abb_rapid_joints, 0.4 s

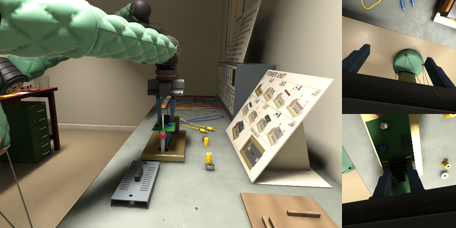R joints 107 25 -100 94 -76 86 -20, 798 3 920, 0 0 -100, 100 -5 0, 30. L joints 132 56 -111 110 116 -96 51, 671 310 1091, 0 1 -100, 0 -100 -1, 110. Torso joints 474. Camera 841 -711 1107, -4 97 -24, 100 4 1
T_ROB_R: MoveAbsJ [106.5,25.4,-100.3,93.8,-75.8,86.0,-20.4], vmax, fine, tool0;
T_ROB_R: g_MoveTo 29.9;
T_ROB_L: MoveAbsJ [132.3,55.8,-111.2,110.2,115.6,-96.3,51.3], vmax, fine, tool0;
T_ROB_L: g_MoveTo 109.7;
Set_torso [473.7];

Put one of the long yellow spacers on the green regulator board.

T_ROB_R: MoveAbsJ [107.6,25.3,-99.4,93.2,-74.7,87.4,-20.7], vmax, fine, tool0;
